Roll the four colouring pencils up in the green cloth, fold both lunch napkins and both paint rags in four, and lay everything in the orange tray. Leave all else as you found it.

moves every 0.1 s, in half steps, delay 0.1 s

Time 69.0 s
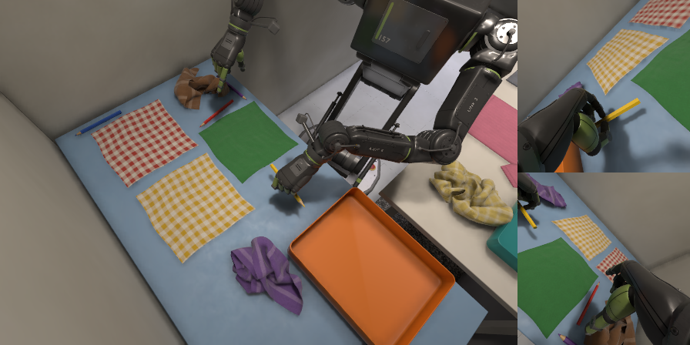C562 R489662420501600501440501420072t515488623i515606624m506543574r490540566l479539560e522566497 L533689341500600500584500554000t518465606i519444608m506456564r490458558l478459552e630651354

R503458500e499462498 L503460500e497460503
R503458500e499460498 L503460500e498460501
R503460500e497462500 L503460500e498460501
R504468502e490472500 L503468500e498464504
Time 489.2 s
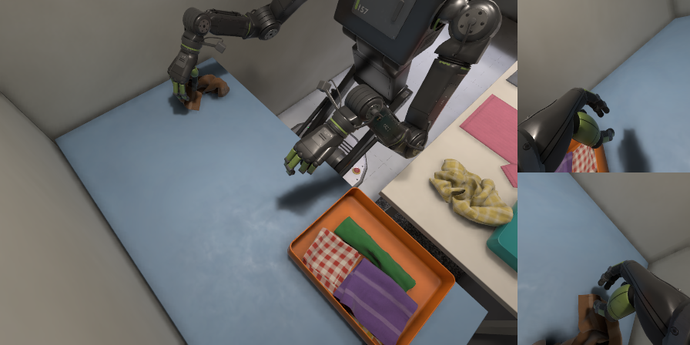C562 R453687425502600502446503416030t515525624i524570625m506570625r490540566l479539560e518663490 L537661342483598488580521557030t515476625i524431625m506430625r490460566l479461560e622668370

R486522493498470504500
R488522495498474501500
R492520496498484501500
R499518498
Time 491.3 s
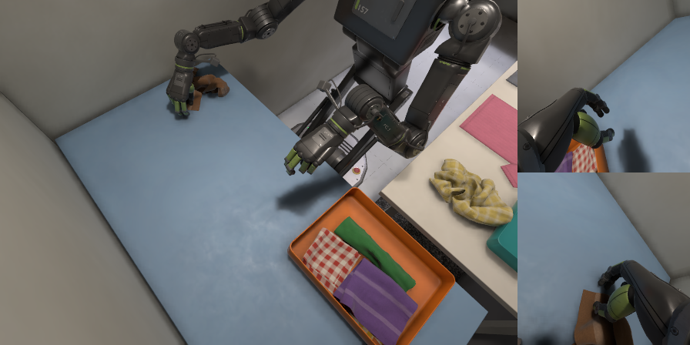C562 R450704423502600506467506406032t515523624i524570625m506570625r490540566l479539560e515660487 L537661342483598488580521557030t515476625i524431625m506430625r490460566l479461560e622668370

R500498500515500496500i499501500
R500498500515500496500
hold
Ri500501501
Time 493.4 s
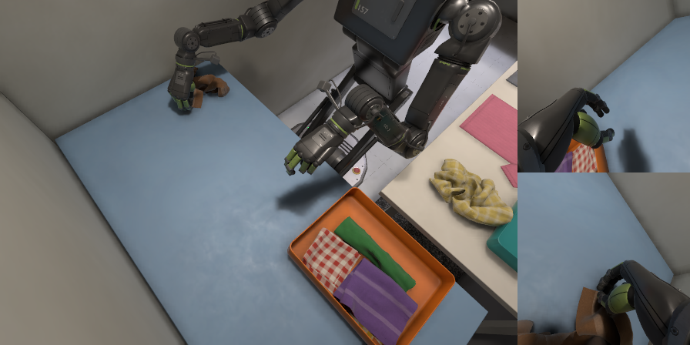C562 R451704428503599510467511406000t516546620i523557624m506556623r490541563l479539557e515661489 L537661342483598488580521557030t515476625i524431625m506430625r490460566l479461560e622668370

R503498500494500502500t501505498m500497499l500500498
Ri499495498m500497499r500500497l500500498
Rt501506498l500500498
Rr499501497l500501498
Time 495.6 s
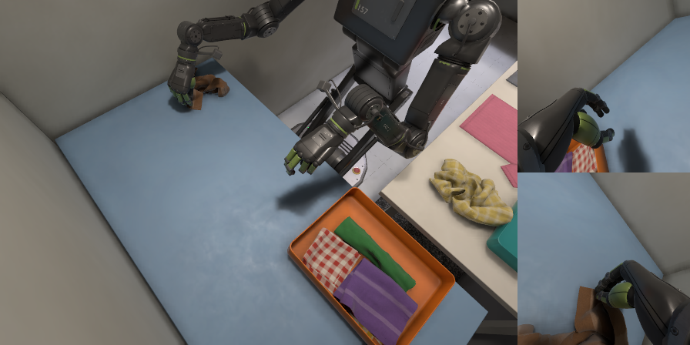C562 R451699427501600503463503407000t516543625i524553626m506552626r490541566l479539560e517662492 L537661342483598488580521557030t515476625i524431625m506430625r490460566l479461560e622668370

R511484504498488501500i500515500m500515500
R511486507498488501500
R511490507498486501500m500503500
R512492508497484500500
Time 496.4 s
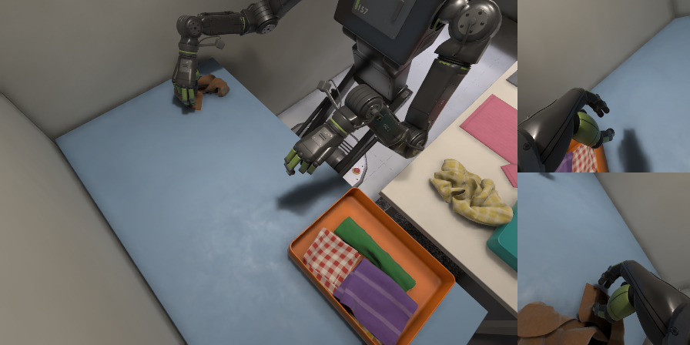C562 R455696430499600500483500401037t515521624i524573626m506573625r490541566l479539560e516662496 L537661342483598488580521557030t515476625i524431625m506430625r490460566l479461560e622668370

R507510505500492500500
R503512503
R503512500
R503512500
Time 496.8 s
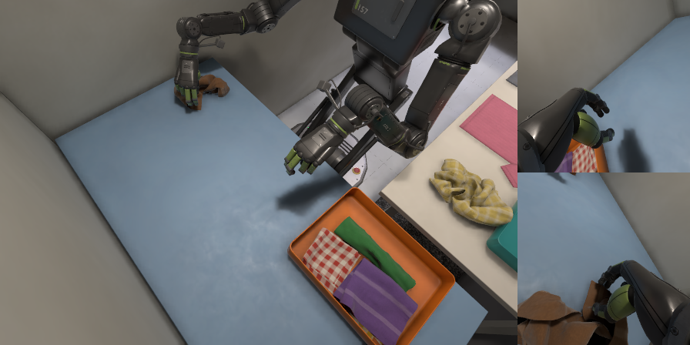C562 R456699432500600500490500401037t515521624i524573626m506573625r490541566l479539560e516662497 L537661342483598488580521557030t515476625i524431625m506430625r490460566l479461560e622668370

R503510500
R502510499
R502512499
R503512500
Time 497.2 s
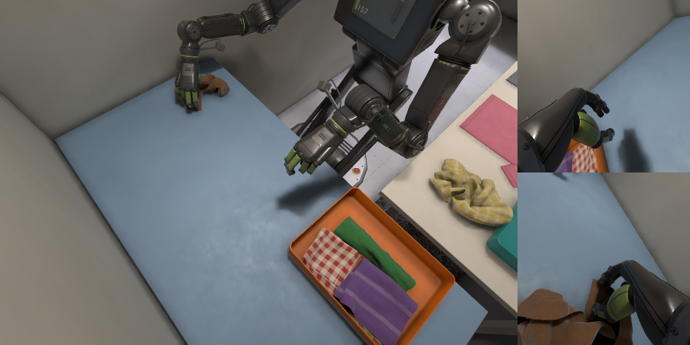C562 R456702432500600500490500401037t515521624i524573626m506573625r490541566l479539560e517662497 L537661342483598488580521557030t515476625i524431625m506430625r490460566l479461560e622668370

R503512500
R503510500
R503508500i500500499
hold
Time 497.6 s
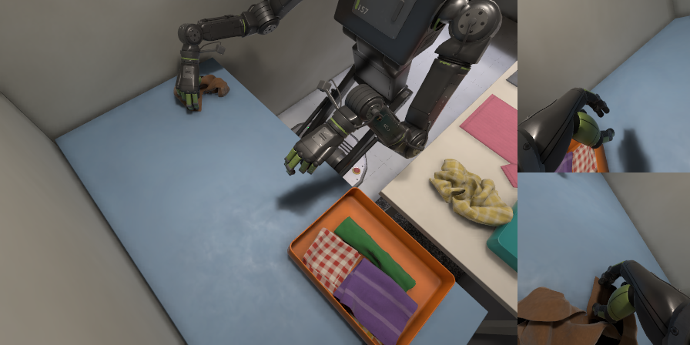C562 R456704431500600500490500401037t515520624i524572626m506573625r490541566l479539560e517663497 L537661342483598488580521557030t515476625i524431625m506430625r490460566l479461560e622668370

hold
hold
R503508503497498500500i500501500
R503508503496498501500t501508499i499498500m500497499r500500499l500500499
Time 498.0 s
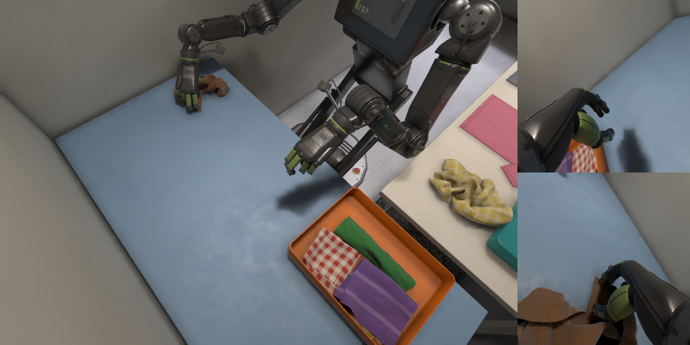C562 R456704431500600500490500401038t515520624i524572625m506573625r490541566l479539560e517662496 L537661342483598488580521557030t515476625i524431625m506430625r490460566l479461560e622668370

R503508503496500501500t501516497i499494499m500493498r500500497l500500497
Rt501520495i499491498m499491497
R503508500496500498500t501516496i499492499m499492498r500500497l501500497
Rt501510497i499494499m500494499r500500497l501501498
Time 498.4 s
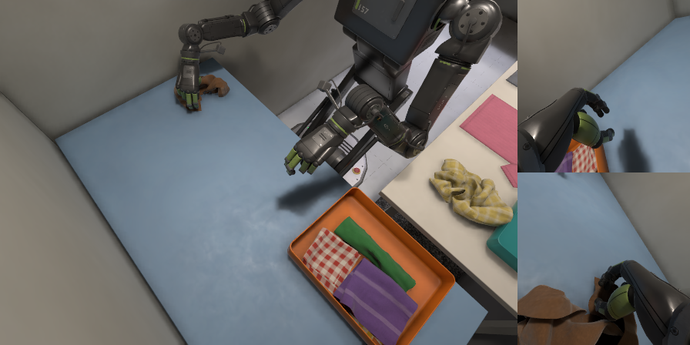C562 R456704432499600498490498401019t516533622i523567624m506566623r490541563l479540557e518663497 L537661342483598488580521557030t515476625i524431625m506430625r490460566l479461560e622668370

R504504505497500500500t500506499i500495500m500496500l501501498
R504504505496500501500i500495500m500496500r500500497l500500498
Rt500504500i500495500m500496500l500500498
R503504503498500501500t500505499i500495499m500496499r500501497l500500498
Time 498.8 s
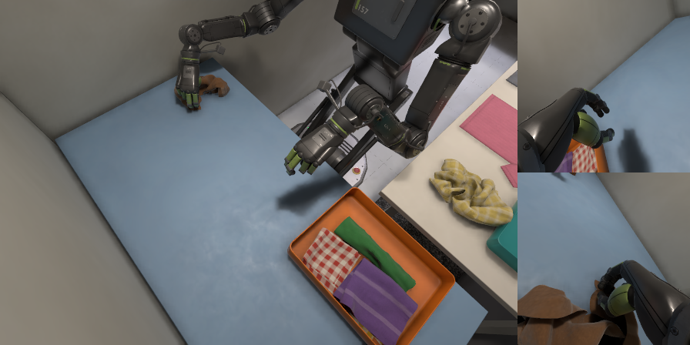C562 R456705431499600494490494401002t516543619i523561623m506560622r490541560l479540555e518663497 L537661342483598488580521557030t515476625i524431625m506430625r490460566l479461560e622668370

Rt501505499i500495499m500496499l500501498
R503504503499500498500t501505498i499495499m500496499r500501498
R504504505499500498500t501505498i499494499l500501499
Rt501506498m500496499r499501499l500501499
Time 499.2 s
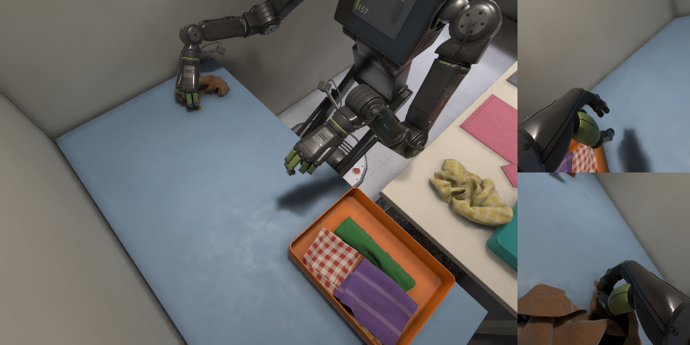C562 R456704431499600492490492401000t516545620i523558624m506556622r490541557l479541552e519664498 L537661342483598488580521557030t515476625i524431625m506430625r490460566l479461560e622668370

Ri499494498
R503504503500500500500t501507498i499494498m500496499r499501499
Rr500501499
Ri499493498m500496499
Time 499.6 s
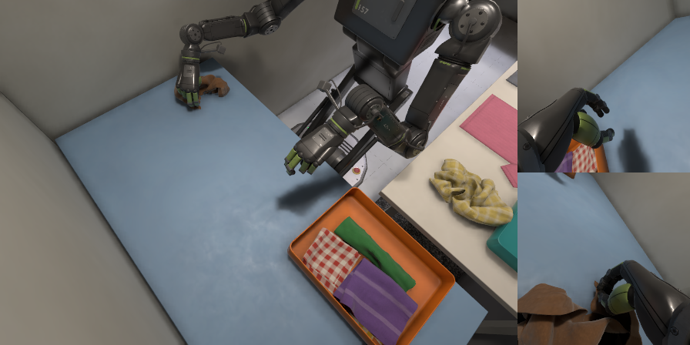C562 R456704431499600491490491401000t516545620i523558624m506555622r490542556l478542551e519664498 L537661342483598488580521557030t515476625i524431625m506430625r490460566l479461560e622668370

Rt501508497
Rm500495498
R504506502i499492498
hold
Rt501509497
R503504503m499495498
R503500503
R504494502t501510496i499492497m499494498
R504488502
R504484502i499492497
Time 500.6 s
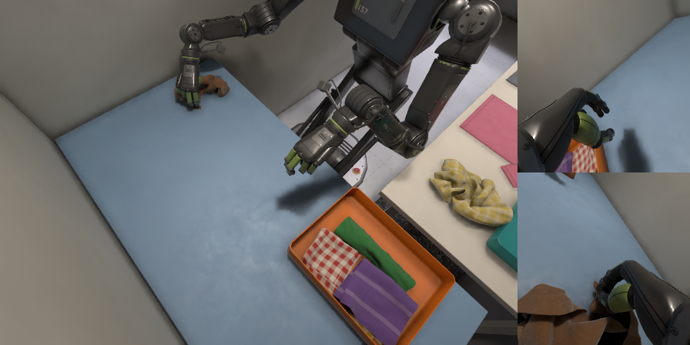C562 R456704431499600492490492401000t516546621i523556625m506552622r490543556l478542551e519664498 L537661342483598488580521557030t515476625i524431625m506430625r490460566l479461560e622668370

R503482500i498492497
R504482499t501508497m500497499
R503480497
R503474495500502500500
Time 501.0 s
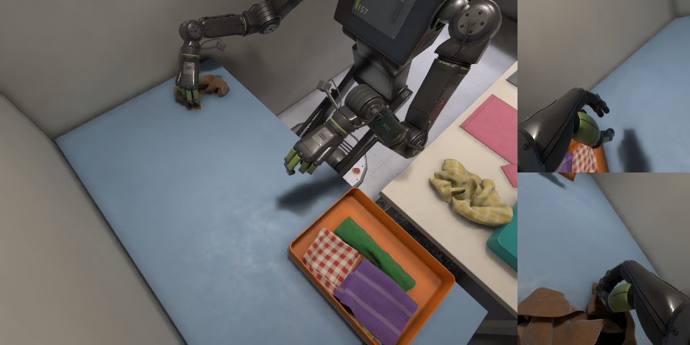C562 R456701431499600492490492401000t516548620i523556625m505551622r490543556l478542551e519664499 L537661342483598488580521557030t515476625i524431625m506430625r490460566l479461560e622668370

R505466493500504500500i499491497m500496498e501500492
R506462492498506501500
R507460489498506501500
R506462492500504500500
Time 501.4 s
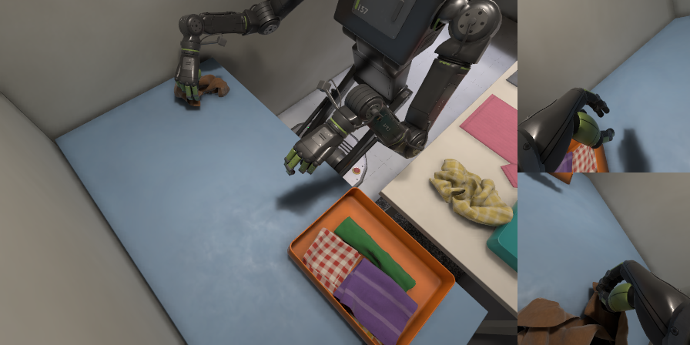C562 R457695430499600491487491401000t516549620i524555625m505550623r490543556l478542551e519664498 L537661342483598488580521557030t515476625i524431625m506430625r490460566l479461560e622668370

R506464492500504500500
R505470493t499493504i500498501m501500503r500497510l501497509
R503478495500502500500
R503488497t499495503i499496500
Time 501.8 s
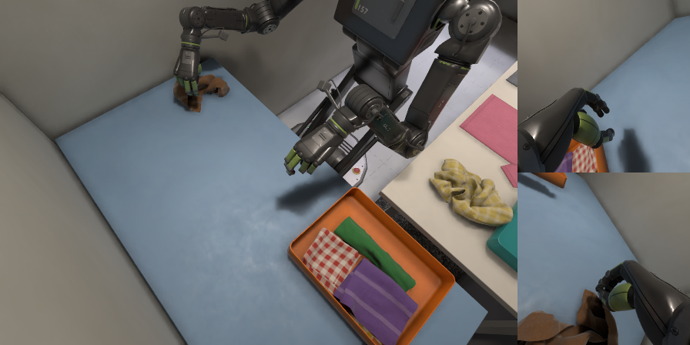C562 R458687428498600491484491402000t516548621i524555625m506550623r490541558l479541553e517663497 L537661342483598488580521557030t515476625i524431625m506430625r490460566l479461560e622668370

Rt499502499i498495498m500498499r500500502l500500501
Rt499505498i498494498m500497498r500500497l501500497
Rt499500500i499496499m500499499
Rr500500497
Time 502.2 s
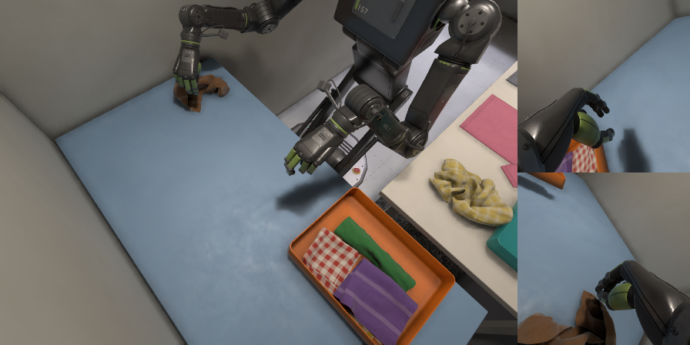C562 R458686428498600492484491402000t516546623i524554626m506549625r490540564l479539558e517662497 L537661342483598488580521557030t515476625i524431625m506430625r490460566l479461560e622668370

Rm499500500l500500498
R501498502500502500500t499493501i500503500m500507502l500500499
R500498500500506500500t499476502i502517501m500518502r500500502l500500501
R498500501502510499500t500467502i501527501m500535502r500501504l500500503
R497502503502514499500t500468500i501529499m500527500
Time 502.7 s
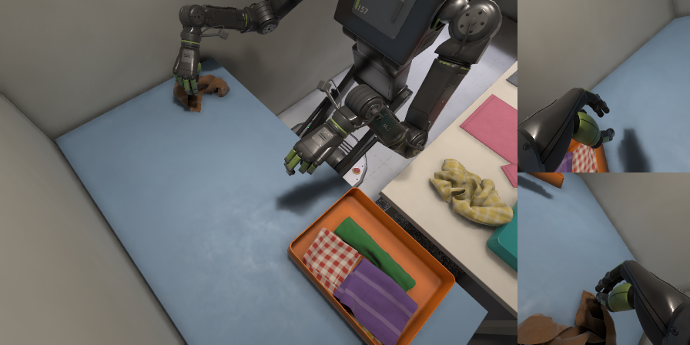C562 R457686428498600492482491402005t516538624i525558627m506557626r490540562l479539556e517663497 L537661342483598488580521557030t515476625i524431625m506430625r490460566l479461560e622668370

R497502503503516500500i498519498m500520499r500500502
R497502503503516500500t499491499i498508498m501508498r500500501l500500501
R497502503503514500500
R497502503502514499500
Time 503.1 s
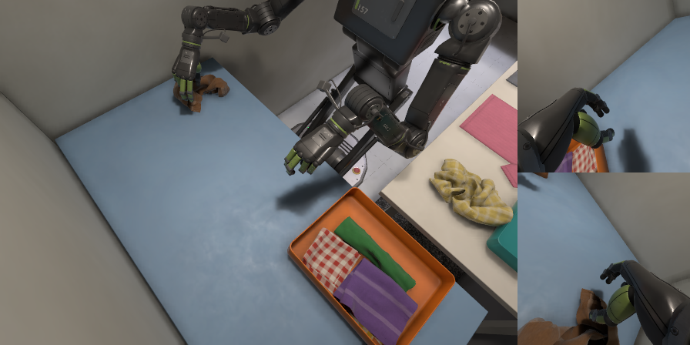C562 R456687428498600494471493405065t516507624i524587625m506587626r490540566l479539559e519664497 L537661342483598488580521557030t515476625i524431625m506430625r490460566l479461560e622668370

R496500501502516499500
R496500501503516500500
R497502503503514500500
R497504503502514499500
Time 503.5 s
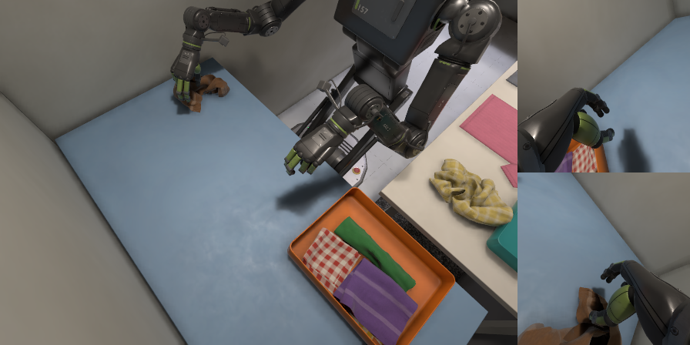C562 R455688429498600496460495409066t515506624i524587625m507588625r490540566l478539559e520664496 L537661342483598488580521557030t515476625i524431625m506430625r490460566l479461560e622668370

R498502501502516499500
R498502501502516499500
R497504503503514500500
R497506503503512500500
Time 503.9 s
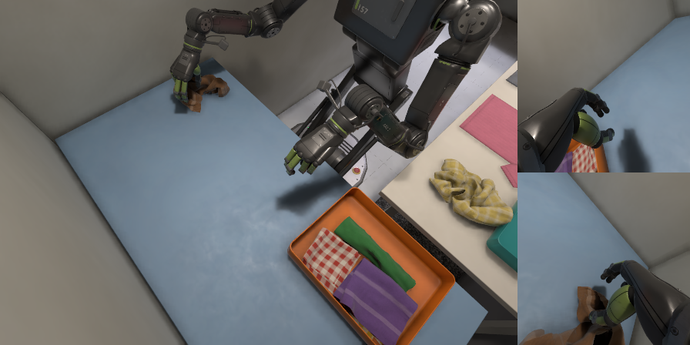C562 R454689429499600497449497414066t515506624i524587625m507588625r490540566l478539559e521665496 L537661342483598488580521557030t515476625i524431625m506430625r490460566l479461560e622668370

R498510501502508499500
R498512501502506499500
R497512503502506499500
R498512501
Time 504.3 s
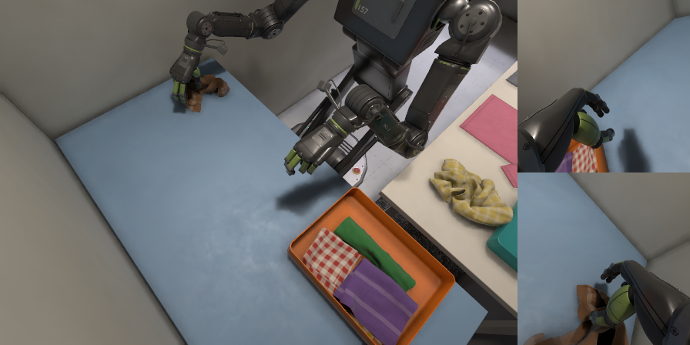C562 R453692430499600499443499418066t515506624i524587625m507588625r490540566l478539559e522666495 L537661342483598488580521557030t515476625i524431625m506430625r490460566l479461560e622668370

R498512501500504500500
R498512501502506499500
R498510501
R500506500501502502500
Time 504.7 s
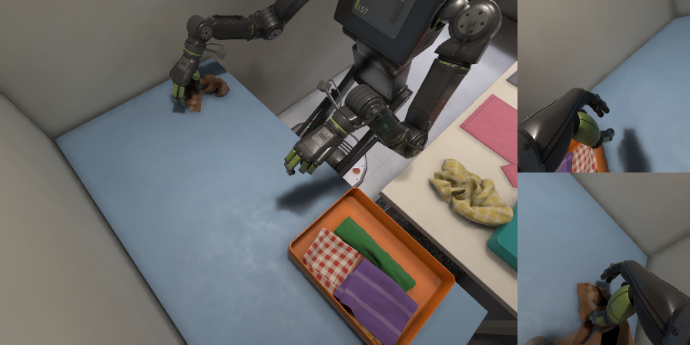C562 R452695430501600500440500420066t515506624i524587625m507588625r490540566l478539559e522666494 L537661342483598488580521557030t515476625i524431625m506430625r490460566l479461560e622668370

hold
hold
hold
R501506502500504500500
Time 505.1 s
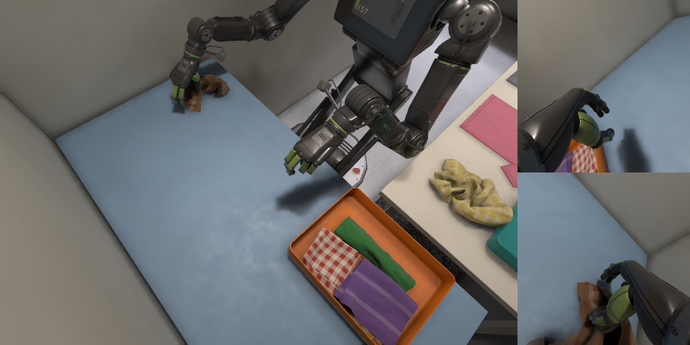C562 R452696430500600500439500421066t515506624i524587625m507588625r490540566l478539559e523667494 L537661342483598488580521557030t515476625i524431625m506430625r490460566l479461560e622668370

R500516503500506500500
R500520503500508500500
R500518503500508500500
R501514502500506500500
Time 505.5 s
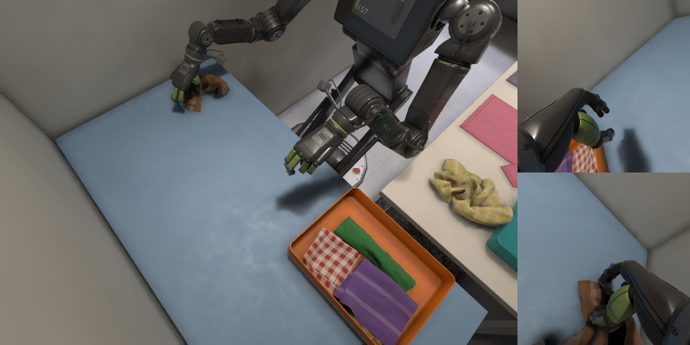C562 R451700430500600500435500424066t515506624i524587625m507588625r490540566l478539559e524668494 L537661342483598488580521557030t515476625i524431625m506430625r490460566l479461560e622668370

R501510502
R503510500
R503508500
R503506500
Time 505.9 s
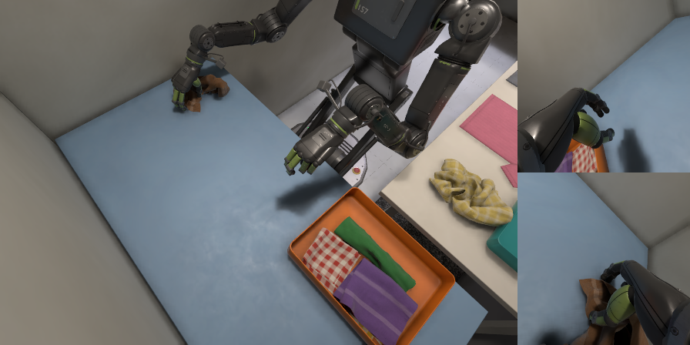C562 R452703431500600501434501425066t515506624i524587625m507588625r490540566l478539559e525668494 L537661342483598488580521557030t515476625i524431625m506430625r490460566l479461560e622668370

R500506500
hold
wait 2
Rt500505500i500498500m500498500
Rt500511500i500495500m499495500r500500498l500500499
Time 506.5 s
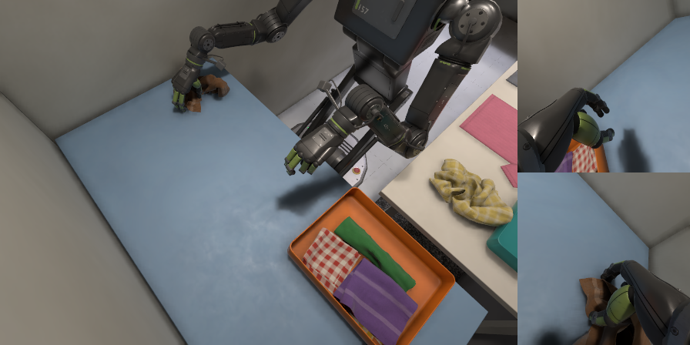C562 R451704430500600501434501425067t515505624i524587625m507588625r490540566l478539559e525668493 L537661342483598488580521557030t515476625i524431625m506430625r490460566l479461560e622668370

Rt500504500i500498500m500499500r499500500l501500500
Rt500512500i500494500m500495500r500500499l501500499
Rt500503500i500498500m500498500r500500501l500500501
Rt501512499i500494500m500494499r500500499l500500499
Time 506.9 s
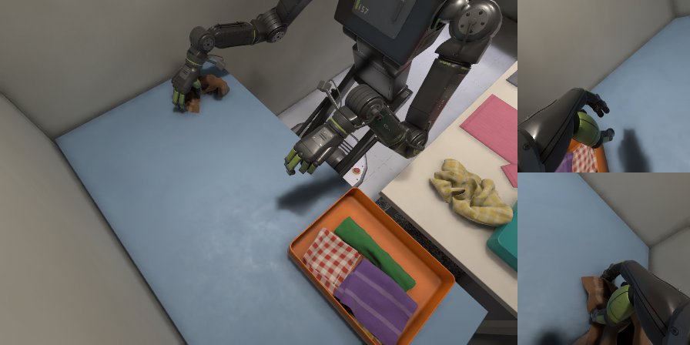C562 R451704430500600501434501425058t515511624i523583625m506584625r490540565l479539559e525668493 L537661342483598488580521557030t515476625i524431625m506430625r490460566l479461560e622668370

Rt501520497i499490499m500490498r500500497l500500497
Rt501517498l501501497
Rt501511498i500492499m500492499r500500497l501501497
Rt500502500m500496500r500500497l501501498
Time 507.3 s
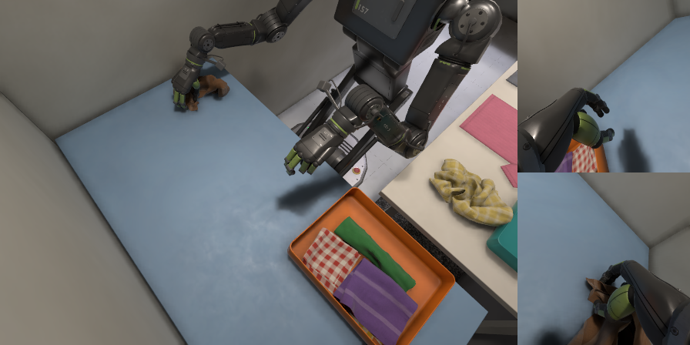C562 R451704430500600501434501425030t516529622i523573624m506574623r490540563l479539557e525668493 L537661342483598488580521557030t515476625i524431625m506430625r490460566l479461560e622668370

Rt500499501m500498501r500500498l500500499
Rt499494502i500502501m500502502r500500501l501500501
Rt499490502i500504501r500500504l500499504
Rt499489502i500504501m500503501r500500504
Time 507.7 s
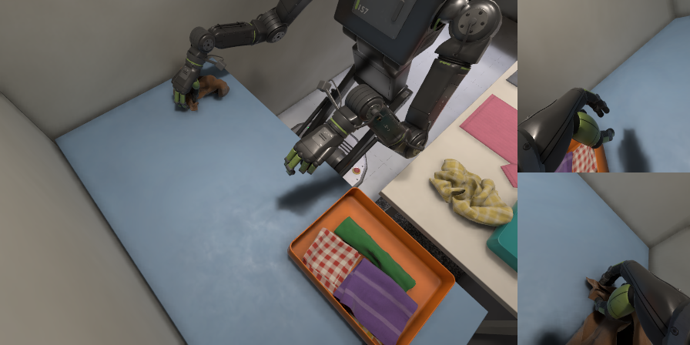C562 R451704430500600500434500425025t516531623i523569624m506571624r490540561l479540555e525668493 L537661342483598488580521557030t515476625i524431625m506430625r490460566l479461560e622668370

R504500502498500501500t499492501i501500500m500499500r500501503l500500503
Rt500494501m500499500r500500502
Rt500502500i500499500
R501502502498500501500t501512498i499496499m500495498r500500498l500500499
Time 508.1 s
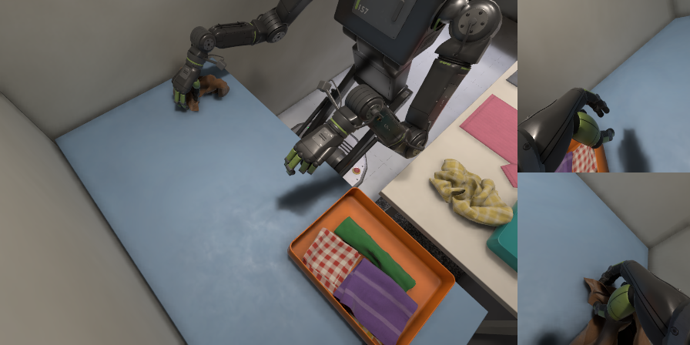C562 R451704430500600500434500425034t515523624i524572625m506572625r490541566l479539559e525669494 L537661342483598488580521557030t515476625i524431625m506430625r490460566l479461560e622668370

Rt502520495i499492498m500491497r500500497l500500497
R501502502498500501500t502521494i499490498m499491497r500500497
R503500500497500503500t501514496i499492499m499493499r500500497l501500497
Rt501508498i499494499m500495499r500500497
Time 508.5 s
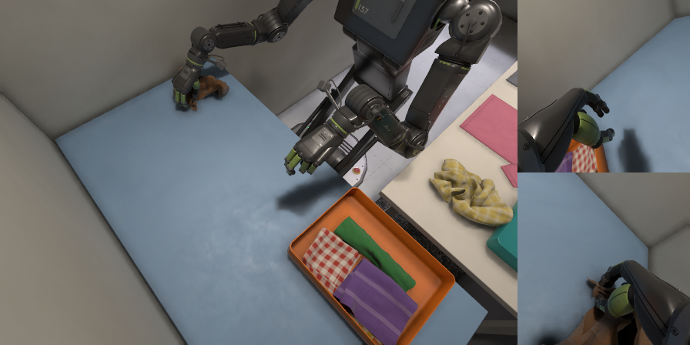C562 R451705431499600499434499425009t516540620i523565623m506564622r490540563l479539557e526669494 L537661342483598488580521557030t515476625i524431625m506430625r490460566l479461560e622668370

R503496500498500504500t500505499i500495499m500495499r500500497l501501498
R501496502t501506498i500494499m500495499r500500497l500500498
R501498502498500501500t501507498m500495499l500500498
R501498502497500503500i499493499m500494499r500501497l500500498
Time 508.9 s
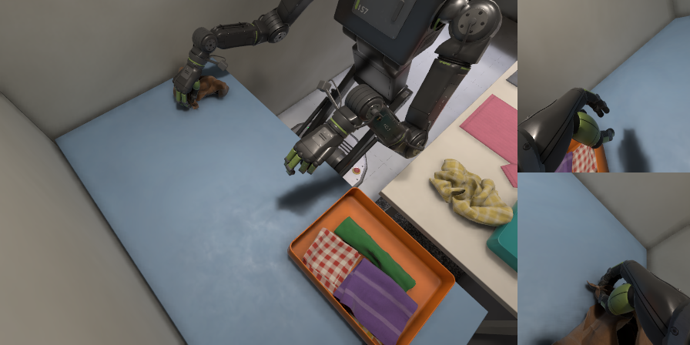C562 R452705431497600497434496425001t516545619i523561624m506560623r491540560l479540554e527670495 L537661342483598488580521557030t515476625i524431625m506430625r490460566l479461560e622668370

Rt501509497i499493498m500493498l500501498
Ri499492498
Rt501510496m499493497r499501499l500501499
Ri499492497m499492497l500501499
Rt501511496i499491497r499501499
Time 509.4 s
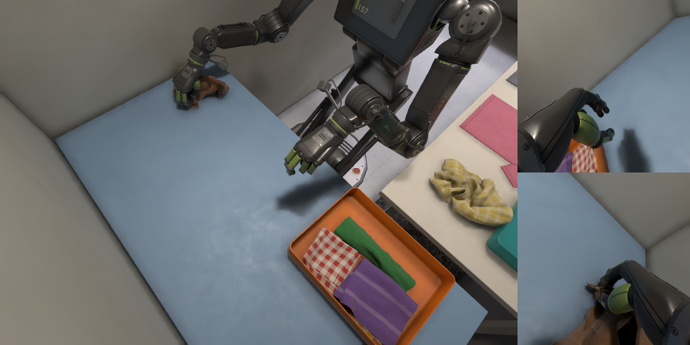C562 R451704431496600496434494425000t517545620i523560624m506559624r490541557l478541551e527670495 L537661342483598488580521557030t515476625i524431625m506430625r490460566l479461560e622668370

Rr500502499
hold
Rt501512495m500492496
Rm500491496
R501496502t501514494i498490497m500490496
R503492500
R503486500i499489496
R501482502t501515493i499489496m499490495
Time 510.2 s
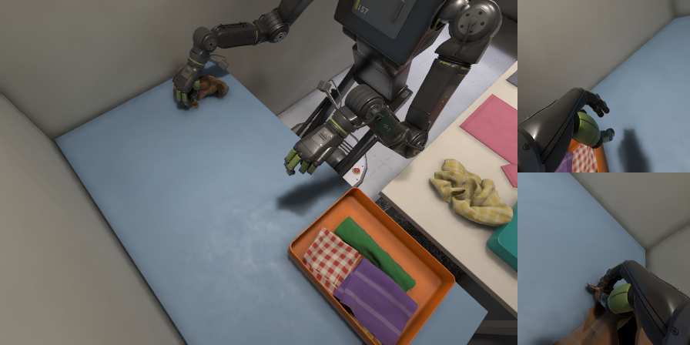C562 R452704431496600496434495425000t516544621i523560625m506559624r490543556l478542551e527670495 L537661342483598488580521557030t515476625i524431625m506430625r490460566l479461560e622668370

R500478500
R503476497
R503476497t502516493
R503478497
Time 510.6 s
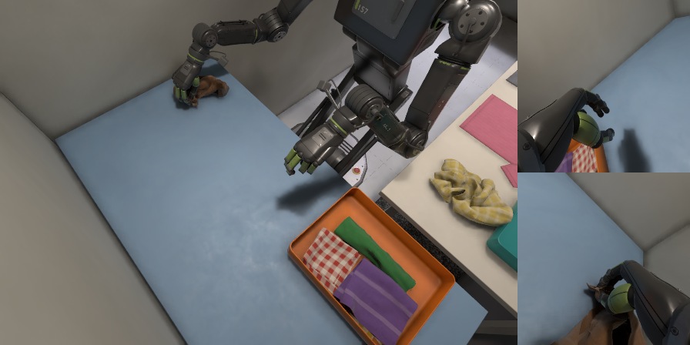C562 R452700430496600496434495425000t516544621i523559625m505559624r490543556l478542551e526669495 L537661342483598488580521557030t515476625i524431625m506430625r490460566l479461560e622668370

R505472496 L502498499505502503500
R506458495498500501500i498489496m500489495 L502498496514504507500
R508448494497500503500 L501498494519504510500
R509444492497500503500 L501498494519504510500
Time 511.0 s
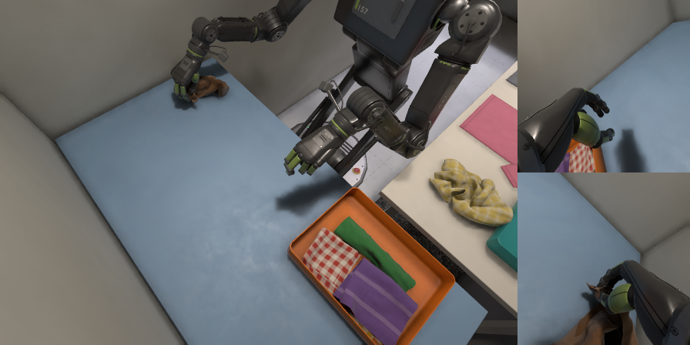C562 R452694430496600496434494425000t516545621i523559625m505559624r490543556l478542551e525668495 L537661342480598493580520557030t515476625i524431625m506430625r490460566l479461560e623668370

R509444492 L499498496516506510500
R508446491498500501500 L499498496515506509500
R510446490498500501500e490492482 L499500496514504507500
R513446487498500501500 L499500496511502507500
